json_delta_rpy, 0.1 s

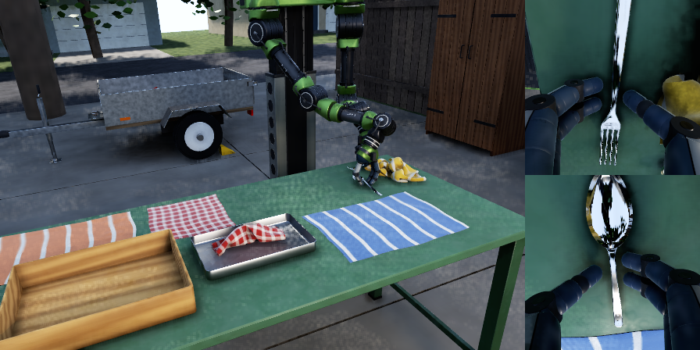R 627 -44 20, 0 -1 -100, 2 100 -1, 20, tips 0 -19 145, 12 18 147, -12 18 146. L 459 78 17, 0 0 -100, 100 -1 0, 21, tips 0 20 145, 12 -18 146, -12 -18 146. Base. Camera 1813 -954 673, -86 34 -39, 39 92 -5

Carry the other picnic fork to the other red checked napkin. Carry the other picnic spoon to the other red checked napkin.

{"right": {"grip": 0.10}, "left": {"grip": 0.10}}
